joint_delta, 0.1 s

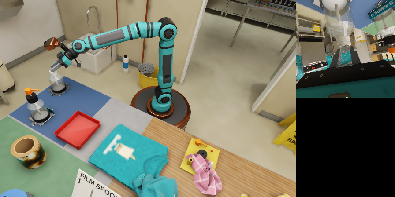R joints 62 2 104 36 20 -41, 476 -679 182, 57 -63 -53, 75 66 1, 28. Base. Camera 1221 95 917, -69 -13 -71, -28 96 9

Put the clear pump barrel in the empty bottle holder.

R500501500500500499520 B500500500
